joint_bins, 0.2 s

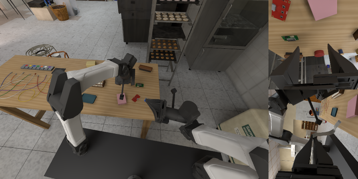R joints 33 -10 159 -58 39 -93, 310 -10 190, 10 99 -1, 4 -2 -100, 4. L joints 26 18 91 44 108 28, 462 144 104, 53 9 -85, -13 99 3, 71. Camera 27 12 648, 59 10 -80, 16 -99 0

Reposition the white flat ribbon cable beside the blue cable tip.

123 152 104 129 92 123 3 123 111 152 103 118 98 228
